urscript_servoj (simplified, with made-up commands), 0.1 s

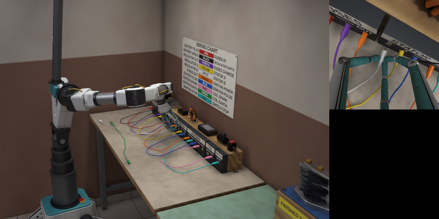R joints 115 53 -113 96 -97 68 -37, 653 -266 56, 36 -6 -93, -15 -99 0, 4, tips 0 -17 198, 5 2 201, -2 3 199. Torso joints 265. Base. Camera -430 -2183 997, 44 83 -34, 88 -47 0
servoj([2.0030, 0.9322, -1.9687, 1.6790, -1.7002, 1.1817, -0.6415])
rq_move(249)
set_thumb([0.000, -0.017, 0.198])
set_index([0.005, 0.002, 0.201])
set_middle([-0.002, 0.003, 0.199])
set_torso([0.265])
set_base([0.000, 0.000, 0.0000])

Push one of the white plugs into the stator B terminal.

servoj([1.9989, 0.9062, -1.9672, 1.6479, -1.6996, 1.1957, -0.6110])
rq_move(211)
set_thumb([0.000, 0.005, 0.191])
set_index([-0.028, -0.016, 0.183])
set_middle([0.024, -0.014, 0.184])
set_base([0.000, 0.000, -0.0001])
